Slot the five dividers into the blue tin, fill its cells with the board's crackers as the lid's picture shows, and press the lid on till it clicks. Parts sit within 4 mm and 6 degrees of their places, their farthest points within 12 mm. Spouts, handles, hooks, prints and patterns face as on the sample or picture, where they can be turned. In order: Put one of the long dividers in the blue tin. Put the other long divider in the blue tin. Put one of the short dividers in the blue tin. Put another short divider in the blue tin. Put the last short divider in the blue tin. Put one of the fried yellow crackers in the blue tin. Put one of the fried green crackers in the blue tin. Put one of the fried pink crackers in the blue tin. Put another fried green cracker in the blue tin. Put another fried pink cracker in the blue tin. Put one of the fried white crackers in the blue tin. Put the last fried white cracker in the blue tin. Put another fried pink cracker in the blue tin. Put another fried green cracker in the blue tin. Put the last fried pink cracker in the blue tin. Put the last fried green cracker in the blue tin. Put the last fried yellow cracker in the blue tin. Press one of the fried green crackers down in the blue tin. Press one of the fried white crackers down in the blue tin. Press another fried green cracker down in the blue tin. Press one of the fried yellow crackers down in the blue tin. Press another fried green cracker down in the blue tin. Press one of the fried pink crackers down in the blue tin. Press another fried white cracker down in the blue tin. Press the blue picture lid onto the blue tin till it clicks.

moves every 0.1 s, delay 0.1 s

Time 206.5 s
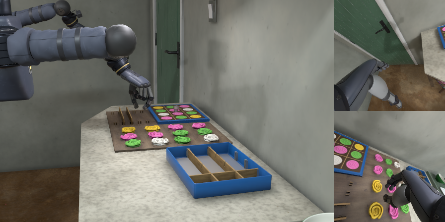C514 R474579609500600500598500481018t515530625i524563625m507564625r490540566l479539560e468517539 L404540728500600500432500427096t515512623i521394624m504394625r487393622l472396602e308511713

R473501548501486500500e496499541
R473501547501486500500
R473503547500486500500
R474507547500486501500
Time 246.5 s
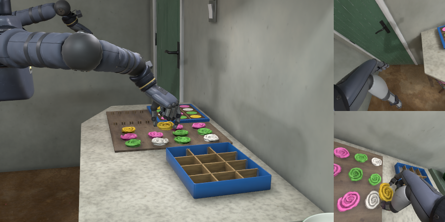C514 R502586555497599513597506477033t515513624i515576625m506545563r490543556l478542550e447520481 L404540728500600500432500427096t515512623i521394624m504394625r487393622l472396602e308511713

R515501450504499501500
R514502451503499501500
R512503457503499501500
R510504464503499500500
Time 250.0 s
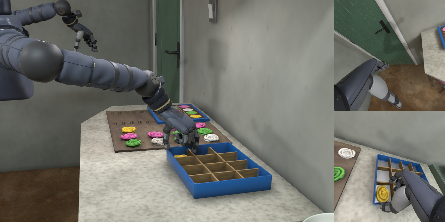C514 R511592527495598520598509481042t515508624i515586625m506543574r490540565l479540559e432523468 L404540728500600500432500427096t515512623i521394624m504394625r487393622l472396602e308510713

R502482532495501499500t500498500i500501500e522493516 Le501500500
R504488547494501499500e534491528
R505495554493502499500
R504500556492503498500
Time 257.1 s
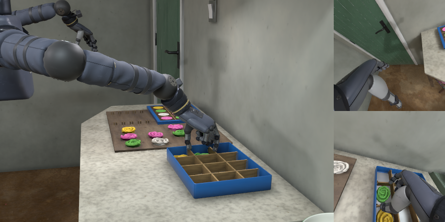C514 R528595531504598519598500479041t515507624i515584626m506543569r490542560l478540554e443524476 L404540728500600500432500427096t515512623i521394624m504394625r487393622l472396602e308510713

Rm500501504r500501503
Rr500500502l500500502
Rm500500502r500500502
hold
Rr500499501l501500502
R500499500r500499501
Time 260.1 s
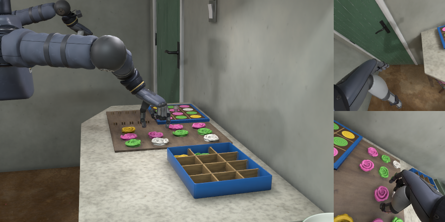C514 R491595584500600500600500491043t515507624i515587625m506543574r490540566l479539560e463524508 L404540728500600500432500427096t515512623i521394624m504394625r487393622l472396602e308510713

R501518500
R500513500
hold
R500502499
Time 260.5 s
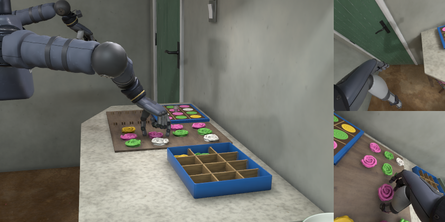C514 R491601584500600500600500491043t515507624i515587625m506543574r490540566l479539560e464528509 L404540728500600500432500427096t515512623i521394624m504394625r487393622l472396602e308510713

hold
Rt500505500i500495500
hold
Rt500505500i500495500
Rt500504500i500495500
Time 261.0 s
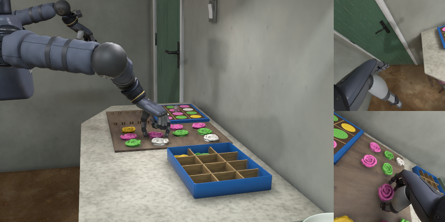C514 R491601584500600500600500491037t515511624i515583625m506543574r490540566l479539560e463528509 L404540728500600500432500427096t515512623i521394624m504394625r487393622l472396602e308510713

Rt500503500i500495500
Rt500503500i500495500
Rt500501500i500499500
Rt500505500i500495500m500500499r500500499l500500499
Rt501510499i501491499m500500497r500500497l500500497
Rt501511499i501489499
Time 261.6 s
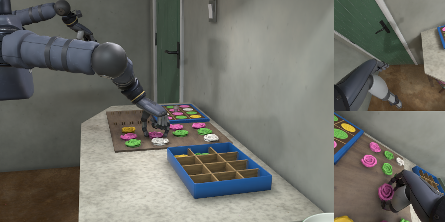C514 R491601584500600500600500491032t515514624i515579626m506543573r490540565l479539558e463528509 L404540728500600500432500427096t515512623i521394624m504394625r487393622l472396602e308510713

Rt501513498i501488498m500500497r500500497
Rm500500497r500500497l501501498
Ri501488499m500500497l501501498
Rt500512499m500500497r500500497l501501498
Rm500500497r500500497l500500498
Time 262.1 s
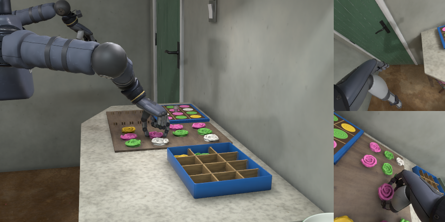C514 R491601584500600500600500491031t515515624i515578625m506543569r490540561l479540555e463528509 L404540728500600500432500427096t515512623i521394624m504394625r487393622l472396602e308510713

R500496500e501494502
R500489500i501487498m500500497r500501497l500500498
R503480497
R509472492
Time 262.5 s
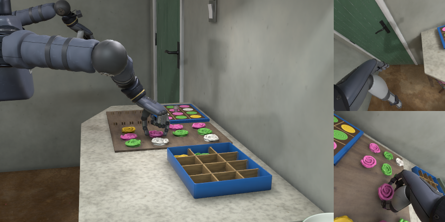C514 R492598584500600500600500491031t515515624i515578626m506544565r490541558l479540553e463524508 L404540728500600500432500427096t515512623i521394624m504394625r487393622l472396602e308510713

R517472483501499499500i501488498m500501498r499501499l500501499
R528477473503498499500
R535485466504498498500e483493466
R538492464504498498500t501512499m500501499r500501499l500501499e483495469
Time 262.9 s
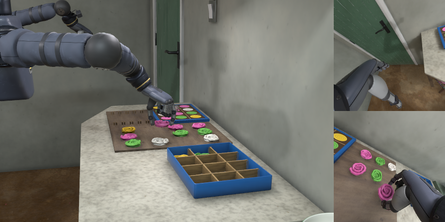C514 R501587575501600503600499492032t515514624i515578625m506544563r490542557l478541552e458520496 L404540728500600500432500427096t515512623i521394624m504394625r487393622l472396602e308510713

R539496463504498498500e484498474
R539499463504498498500
R538500463504498497500
R538501463504498497500
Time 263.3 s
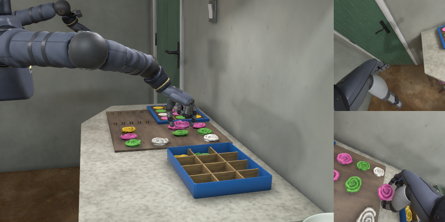C514 R518585560504600509600496496032t515514625i515577625m506545563r490542556l478542551e452520486 L404540728500600500432500427096t515512623i521394624m504394625r487393622l472396602e308510713

R538501463504498498500
R538501464504498498500
R536502466504498498500e498501496
R531503471503498498500
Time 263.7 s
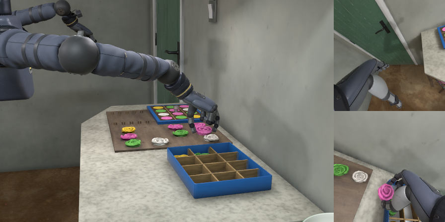C514 R534586544506599515600494498032t515514625i515577625m506545563r490542556l478542551e449522483 L404540728500600500432500427096t515512623i521394624m504394625r487393622l472396602e308510713

R524503478502498498500
R516505485502499499500
R509504492501500499500
R503502497
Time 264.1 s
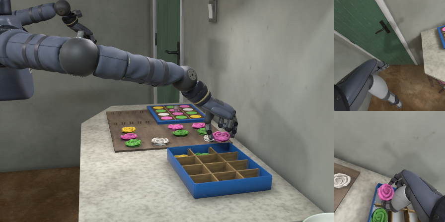C514 R544588535508598519600492500032t515514625i515577625m506545563r490542556l478542551e450523484 L404540728500600500432500427096t515512623i521394624m504394625r487393622l472396602e308510713

hold
hold
R500506499
R501513498501500499500
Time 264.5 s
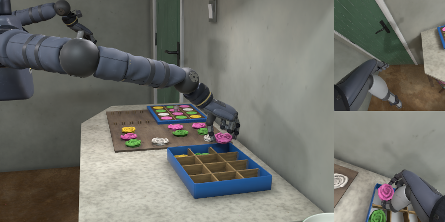C514 R544589535508598519600492500032t515514625i515577625m506545563r490542556l478542551e450523484 L404540728500600500432500427096t515512623i521394624m504394625r487393622l472396602e308510713

R501515498
R500513499
R500507500
Rt501510499i501492499
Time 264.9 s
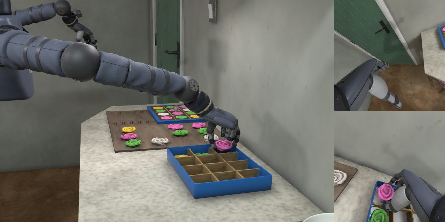C514 R545594535509598520600491500032t515514625i515577625m506545563r490542556l478542551e450526485 L404540728500600500432500427096t515512623i521394624m504394625r487393622l472396602e308510713

Rt500503500i500497500
Rt500499500i500501500
Rt500498500i500502500
Rt500497500i500504500
Rt500496500i500505500
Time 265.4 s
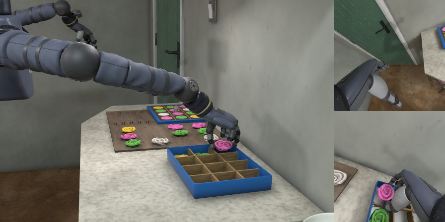C514 R545594535509598520600490500035t515512625i515579625m506545563r490542556l478542551e450526485 L404540728500600500432500427096t515512623i521394624m504394625r487393622l472396602e308510713

Rt500496500i500507500m500499505r500500503l501498502
Rt500498500i500506500m500498507r500499503l501497504
Ri500503500m500499508r500498507l500498504
Rm500500506r500500504l500499503
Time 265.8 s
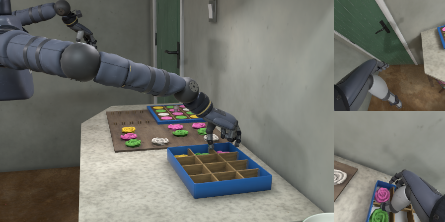C514 R545594535509598520600491500042t514508625i515586625m506544568r490542559l479540554e450526485 L404540728500600500432500427096t515512623i521394624m504394625r487393622l472396602e308510713

Ri500499500m500500505r500499503
Rr500500502l500500502
Rr500500502
R500499500r500500502
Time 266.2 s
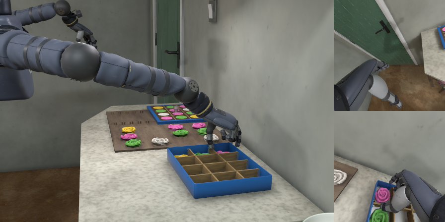C514 R545594535509598520600491500041t515508625i515585625m506543574r490541563l478539557e450526485 L404540728500600500432500427096t515512623i521394624m504394625r487393622l472396602e308510713

R500492500r500500502l501500502
R498485501e498490497
R486483505499502501500r500500502e495490493
R472484511497505501500t500498500i500502500l500500501e491491488
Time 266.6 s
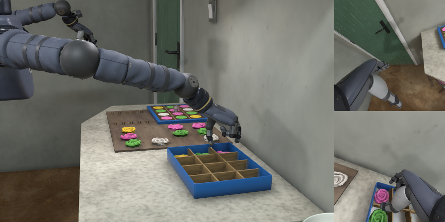C514 R542589536509598519600491499041t515508625i515585625m506543574r490541566l479539559e449523483 L404540728500600500432500427096t515512623i521394624m504394625r487393622l472396602e308510713

R460488516496507502500
R454492518497508502500
R451497520497508502500
R450499520496508503500
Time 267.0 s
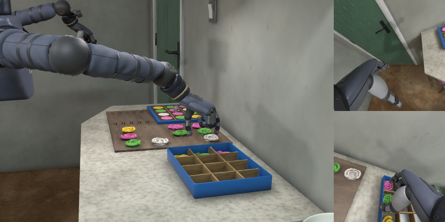C514 R523585543509599513599493488044t514506625i515587625m506543574r490541566l478539559e445521478 L404540728500600500432500427096t515512623i521394624m504394625r487393622l472396602e308510713

R450500520496509503500
R450500521496509503500e505497507
R449501521496508504500e509497510
R450502520496508504500e513498515
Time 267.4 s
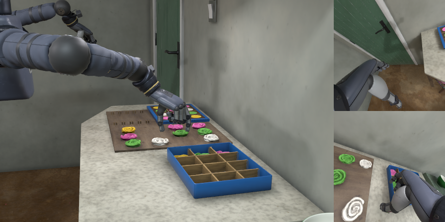C514 R502585551506600507597495476044t514506625i515587625m506543574r490541566l478539559e446521480 L404540728500600500432500427096t515512623i521394624m504394625r487393622l472396602e308510713

R450503520497509504500
R451504520497508504500
R456506518497507504500
R463507515497506503500
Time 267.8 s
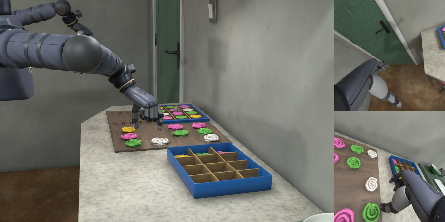C514 R481587559503600502593498465044t514506625i515587625m506543574r490541566l478539559e453522488 L404540728500600500432500427096t515512623i521394624m504394625r487393622l472396602e308510713

R474509511498505503500
R485509506
R493506502
hold
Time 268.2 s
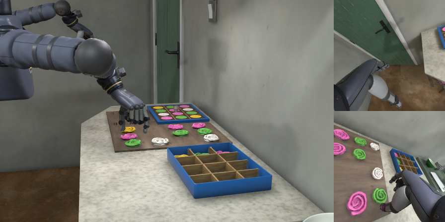C514 R473590562500600500592500460044t514506625i515587625m506543574r490541566l478539559e456524494 L404540728500600500432500427096t515512623i521394624m504394625r487393622l472396602e308510713

hold
hold
R500506501e502498504
R499512500e502501505
R499518500e501509504
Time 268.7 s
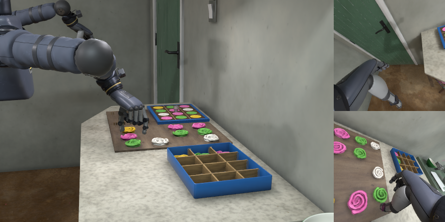C514 R473592562500600500592500461044t514506625i515587625m506543574r490541566l478539559e457524495 L404540728500600500432500427096t515512623i521394624m504394625r487393622l472396602e308511713

R499521499500501500500e501511503
R499519499
R499514500
R500506500
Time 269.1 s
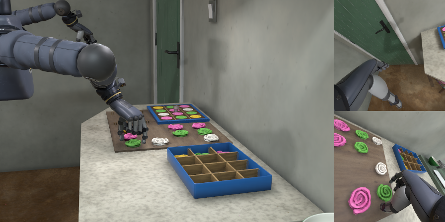C514 R473600562500600500592500460044t514506625i515587625m506543574r490541566l478539559e458528496 L404540728500600500432500427096t515512623i521394624m504394625r487393622l472396602e308510713

R500502500
hold
Rt500503500i500495500
Ri500494500
hold
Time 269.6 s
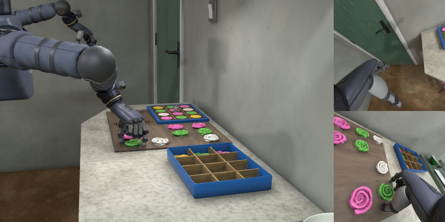C514 R473601562500600500592500460042t514507625i515585625m506543574r490541566l478539559e458529496 L404540728500600500432500427096t515512623i521394624m504394625r487393622l472396602e308510713

Rt500503500i500495500
Ri500495500
Rt500503500i500495500
Rt500503500i500495500
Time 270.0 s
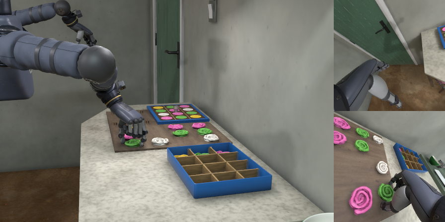C514 R473601562500600500592500460035t514511625i515578625m506543574r490541566l478539559e458529496 L404540728500600500432500427096t515512623i521394624m504394625r487393622l472396602e308510713

Rt501501500i501498500
Rt501505500i501494500m500500499r500500498l501500499
Rt501510499i501490499m500500497r500500497l501500497
Rt501512499i501489499
Rt500514499i501488498m500500497r500500497
Ri501487498m500500497r500500497l500500498
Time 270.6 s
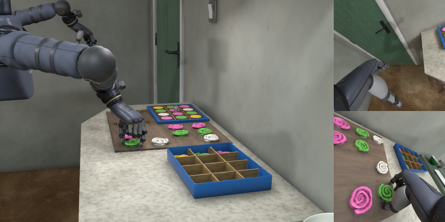C514 R473601562500600500592500460033t515512625i515576626m506544571r490541563l479539556e458529496 L404540728500600500432500427096t515512623i521394624m504394625r487393622l472396602e308510713

Rm500500497l500500498
Rm500500497r500500497l500501498
R500499500
R500493500m500500497r500500497l500501498
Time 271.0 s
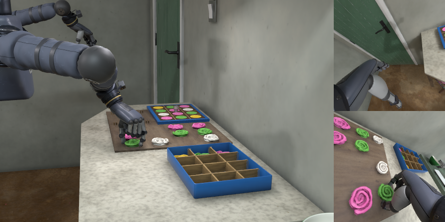C514 R473601562500600500592500460032t515512625i515576625m506544567r490541560l479540554e458529496 L404540728500600500432500427096t515512623i521394624m504394625r487393622l472396602e308510713

R501486499
R504478494500501500500m500500497r500501497l500501498
R509472488501503500500
R517474478502506499500
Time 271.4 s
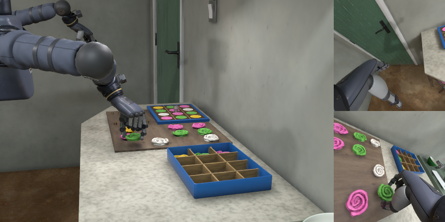C514 R475592560500600501591500458032t515512625i515576625m506544564r490541557l478541552e455525492 L404540728500600500432500427096t515512623i521394624m504394625r487393622l472396602e308510713

R526480469503508498500m500501499r499501499l500501499e480488471
R530488463503509498500e476491469
R531494461503510498500e476496472
R532498461504510498500e478500477
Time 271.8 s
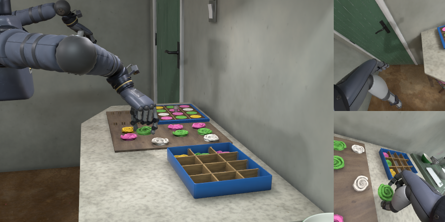C514 R487586545503600505584500446033t515512625i515576625m506545563r490542556l478542551e446521479 L404540728500600500432500427096t515512623i521394624m504394625r487393622l472396602e308510713

R532499461503510497500e480500480
R532500461503510497500
R531500461503510497500
R531501461503510497500
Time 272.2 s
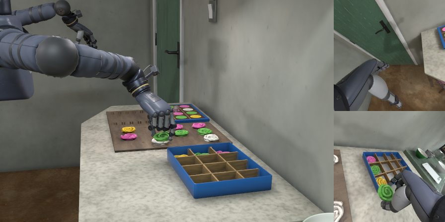C514 R503586526508599510574500433033t515512625i515576625m506545563r490542556l478542551e438521472 L404540728500600500432500427096t515512623i521394624m504394625r487393622l472396602e308510713

R530502463503510497500
R527503467502509497500
R522503473502507497500
R515504481501505498500
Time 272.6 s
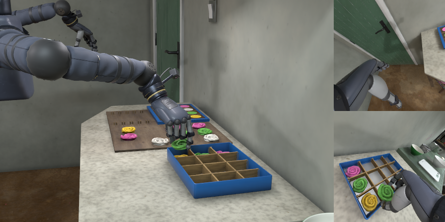C514 R513587514513598512566500425033t515512625i515576625m506545563r490542556l478542551e435522470 L404540728500600500432500427096t515512623i521394624m504394625r487393622l472396602e308510713

R509505488500503499500
R505503495500501499500
hold
hold
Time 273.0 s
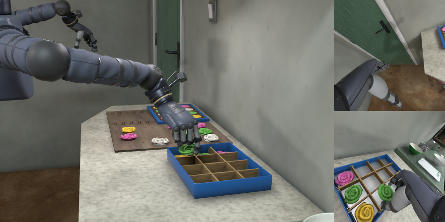C514 R516588511514598512564500423033t515512625i515576625m506545563r490542556l478542551e435523470 L404540728500600500432500427096t515512623i521394624m504394625r487393622l472396602e308510713

R499500500
R499501500
R498507499
R497514498501501499500
R497516498
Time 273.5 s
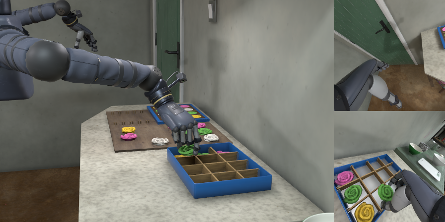C514 R515590510514598512564500423033t515512625i515576625m506545563r490542556l478542551e435524470 L404540728500600500432500427096t515512623i521394624m504394625r487393622l472396602e308510713

R498514499e502500501
R500509500
Rt500510499i501491499r500501500
Rt500503500i500497500
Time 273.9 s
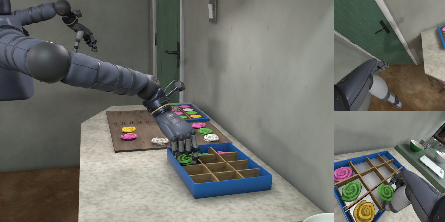C514 R515595510516598512563500423033t515512625i515576625m506545563r490542556l478542551e435524470 L404540728500600500432500427096t515512623i521394624m504394625r487393622l472396602e308510713

Rt500499500i500501500r500499500
Rt500498500i500502500r500499500
Rt500497500i500504500
Rt500496500i500505500
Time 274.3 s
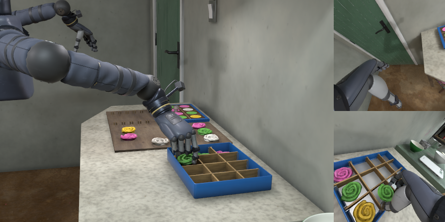C514 R515595510516598512564500423036t514510625i515577625m506545563r490542556l478542551e435524470 L404540728500600500432500427096t515512623i521394624m504394625r487393622l472396602e308510713

Rt500494500i500509500m500499505r500500503l501498502
Ri501509500m500500506r500499504l501497504
Ri500504500m500500506r500499508l500498504
Rt501495499i500499500m500500506r500499506
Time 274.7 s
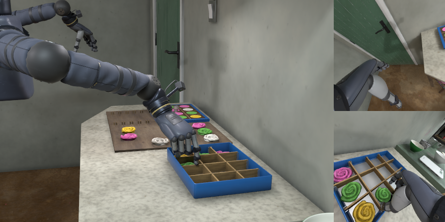C514 R515595510515598513563500423042t515508625i515587626m506544568r490541559l479540554e435524470 L404540728500600500432500427096t515512623i521394624m504394625r487393622l472396602e308510713

Ri500498500m500499505l500500502
Rr500500502
Rr500500502l501500502
hold
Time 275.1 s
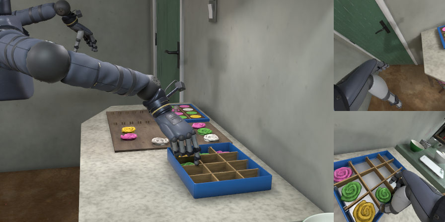C514 R515595510515598513564500423045t516504624i515585626m506543574r490540566l478540557e435524470 L404540728500600500432500427096t515512623i521394624m504394625r487393622l472396602e308510713

Rl500500502
Rt500500501l500500502
Rt499501501
R500499500
R500494500t499501500
R499487502t500501500
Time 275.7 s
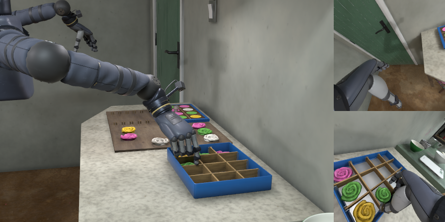C514 R515594510515598513564500423044t515505625i515585626m506543574r490540566l478540559e435523470 L404540728500600500432500427096t515512623i521394624m504394625r487393622l472396602e308510713

R493482510499497501500t500503500
R486481521498494501500t500501500i500502500
R479485532498491502500
R474491540498489503500
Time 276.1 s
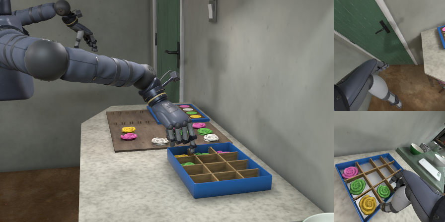C514 R509587518512599512570500428043t515507625i515586626m506543574r490540566l478540559e435522470 L404540728500600500432500427096t515512623i521394624m504394625r487393622l472396602e308510713

R472496543498488503500e512497507
R471499543497488502500e514496511
R471499543497488502500
R471500543497488503500
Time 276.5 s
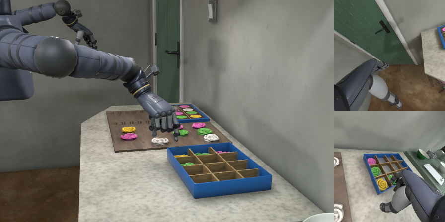C514 R496586537507599509581499442043t515507625i515587626m506543574r490540566l478540559e441521474 L404540728500600500432500427096t515512623i521394624m504394625r487393622l472396602e308510713

R472501543497488503500
R472501544497488502500e524500525
R471501544497488502500e526498528
R471501543497488502500e526499533
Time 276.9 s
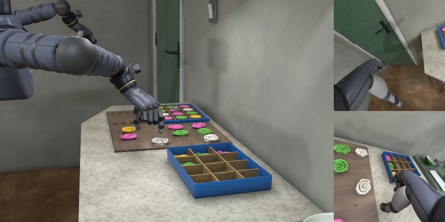C514 R484586556503600505590500457043t515507625i515587626m506543574r490540566l478540559e451521485 L404540728500600500432500427096t515512623i521394624m504394625r487393622l472396602e308510713

R471501543497488501500e525500536
R472503542497488501500e524501539
R475505537498490502500
R480507530498492502500
